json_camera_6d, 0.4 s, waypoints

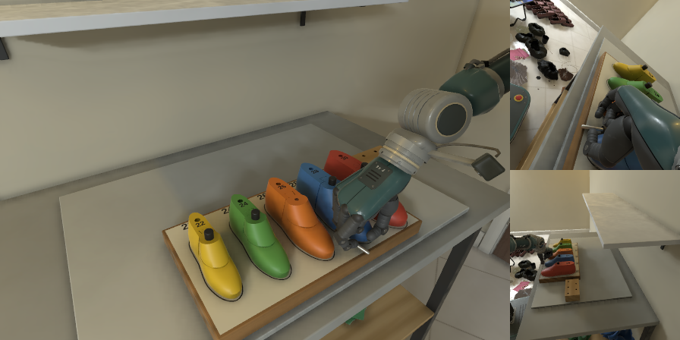R 169 118 499, 1 84 54, -90 24 -36, 10, tips 17 29 107, 18 64 108, 6 43 74, -10 40 66, -21 39 60. Base. Camera 1226, -1 -84 -54
{"arm": {"position": [0.169, 0.118, 0.499], "rotation": [0.434, 0.479, -0.764, -0.901, 0.244, -0.359], "gripper": 0.010, "thumb": [0.017, 0.029, 0.107], "index": [0.018, 0.064, 0.108], "middle": [0.006, 0.043, 0.074], "ring": [-0.010, 0.040, 0.066], "little": [-0.021, 0.039, 0.060]}, "base": [0.000, 0.000, 0.000]}

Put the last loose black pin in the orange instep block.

{"arm": {"position": [0.167, 0.131, 0.506], "rotation": [0.426, 0.485, -0.764, -0.905, 0.241, -0.352], "gripper": 0.010, "thumb": [0.017, 0.029, 0.107], "index": [0.017, 0.064, 0.108], "middle": [0.006, 0.043, 0.075], "ring": [-0.010, 0.040, 0.065], "little": [-0.021, 0.039, 0.059]}, "base": [0.000, 0.000, 0.000]}
